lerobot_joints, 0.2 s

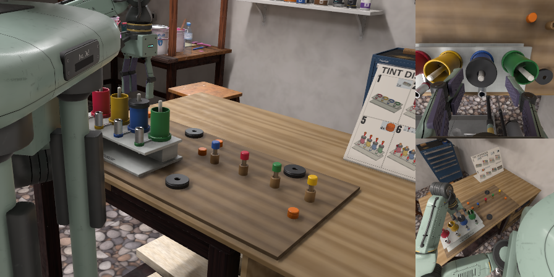R joints -41 112 56 109 -124 -112 -47, 567 -128 189, 0 0 -100, -57 -82 0, 67. Torso joints 597. Base. Camera -534 -393 498, 93 6 -36, 9 -99 6
{"j1.pos": -40.9, "j2.pos": 111.7, "j3.pos": 55.6, "j4.pos": 109.2, "j5.pos": -124.3, "j6.pos": -111.8, "j7.pos": -47.2, "grip.pos": 56, "t1.pos": 597.0, "forward.pos": 0.0, "left.pos": 0.0, "turn_left.pos": 0.0}

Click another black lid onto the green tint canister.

{"j1.pos": -39.8, "j2.pos": 114.7, "j3.pos": 52.3, "j4.pos": 110.1, "j5.pos": -129.1, "j6.pos": -112.1, "j7.pos": -51.9, "grip.pos": 65, "t1.pos": 597.0, "forward.pos": 0.0, "left.pos": 0.0, "turn_left.pos": 0.0}
